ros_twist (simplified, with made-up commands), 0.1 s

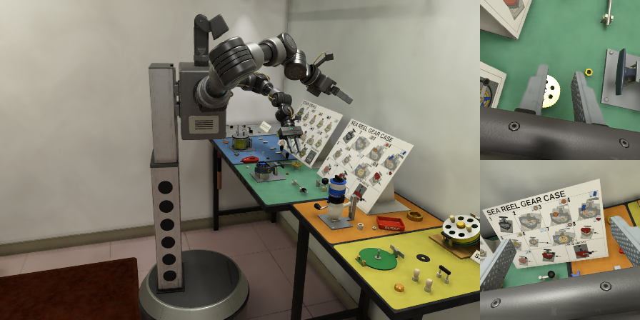R 493 -384 436, 84 19 -50, 17 -98 -9, 110. L 498 35 100, 12 -69 -72, -99 -16 0, 28. Base. Camera -48 -1564 642, 16 93 -34, 99 -16 2

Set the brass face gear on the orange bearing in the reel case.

right_twist: {linear: {x: 0.000, y: 0.000, z: 0.000}, angular: {x: 0.00, y: 0.00, z: 0.00}}
right_gripper: {position: 0.110}
left_twist: {linear: {x: 0.023, y: 0.005, z: -0.041}, angular: {x: -0.06, y: -0.03, z: 0.12}}
left_gripper: {position: 0.028}
cmd_vel: {linear: {x: 0.000, y: 0.000}, angular: {z: 0.00}}
